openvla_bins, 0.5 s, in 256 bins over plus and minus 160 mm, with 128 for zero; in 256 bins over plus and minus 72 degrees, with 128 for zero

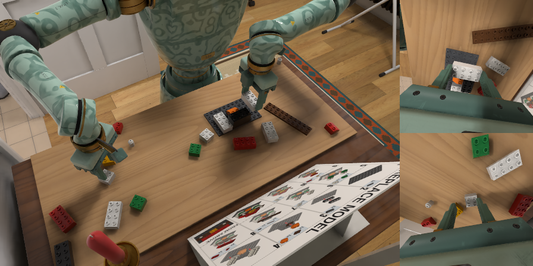R -240 87 695, 0 57 82, -30 79 -54, 46. L 157 -105 808, 0 57 82, 47 72 -51, 62. Base. Camera 1470, 0 -57 -82

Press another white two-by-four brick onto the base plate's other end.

119 135 129 128 131 133 107 128 128 128 128 128 128 122 128 128 128
